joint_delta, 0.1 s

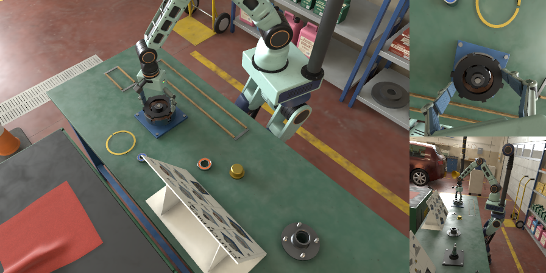R joints 15 36 7 106 -7 39 -51, 505 -83 78, -1 0 -100, 72 -69 0, 121. Torso joints 386. Base. Camera 687 828 1077, -23 -55 -80, -90 42 -3

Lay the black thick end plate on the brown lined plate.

R498507498502499489505492 B500500500
